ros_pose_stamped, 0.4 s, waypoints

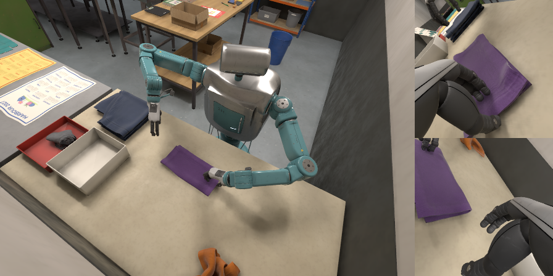R 484 -241 913, 3 2 -100, 85 53 4, 67, tips 15 6 124, 22 88 125, 4 88 126. L 528 139 822, 1 -8 -100, 0 100 -8, 38, tips 15 -21 124, 21 -73 125, 4 -73 125. Base. Camera 923 282 1684, -55 -29 -79, -54 84 7
right_pose: {position: {x: 0.4840, y: -0.2415, z: 0.9128}, orientation: {x: 0.486, y: 0.874, z: 0.017, w: 0.007}}
right_gripper: {position: 0.0674}
right_thumb: {thumb_x: 0.0148, thumb_y: 0.0058, thumb_z: 0.1243}
right_index: {index_x: 0.0216, index_y: 0.0882, index_z: 0.1255}
right_middle: {middle_x: 0.0040, middle_y: 0.0882, middle_z: 0.1256}
left_pose: {position: {x: 0.5277, y: 0.1386, z: 0.8218}, orientation: {x: 0.000, y: 0.999, z: -0.038, w: 0.003}}
left_gripper: {position: 0.0376}
left_thumb: {thumb_x: 0.0147, thumb_y: -0.0207, thumb_z: 0.1242}
left_index: {index_x: 0.0214, index_y: -0.0733, index_z: 0.1255}
left_middle: {middle_x: 0.0041, middle_y: -0.0733, middle_z: 0.1252}
base: {forward: 0.0000, left: 0.0000, turn_left: 0.000}

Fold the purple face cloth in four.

right_pose: {position: {x: 0.4840, y: -0.2414, z: 0.9128}, orientation: {x: 0.486, y: 0.874, z: 0.017, w: 0.007}}
right_gripper: {position: 0.0679}
right_thumb: {thumb_x: 0.0149, thumb_y: 0.0062, thumb_z: 0.1243}
right_index: {index_x: 0.0215, index_y: 0.0876, index_z: 0.1254}
right_middle: {middle_x: 0.0040, middle_y: 0.0880, middle_z: 0.1256}
left_pose: {position: {x: 0.5274, y: 0.1387, z: 0.8196}, orientation: {x: -0.004, y: 0.999, z: -0.037, w: -0.002}}
left_gripper: {position: 0.0374}
left_thumb: {thumb_x: 0.0149, thumb_y: -0.0212, thumb_z: 0.1243}
left_index: {index_x: 0.0214, index_y: -0.0728, index_z: 0.1253}
left_middle: {middle_x: 0.0041, middle_y: -0.0729, middle_z: 0.1252}
base: {forward: 0.0000, left: 0.0001, turn_left: 0.000}
